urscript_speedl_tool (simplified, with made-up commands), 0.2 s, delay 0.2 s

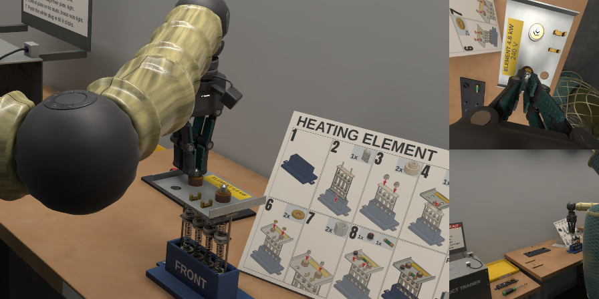R -16 433 1132, 0 100 1, -83 1 -56, 9. Camera 646, 3 34 94, 100 -9 0

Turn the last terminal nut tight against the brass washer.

speedl(in_tool([0.001, -0.012, 0.000, 0.01, 0.03, 0.68]), a=5)
rq_move(254)
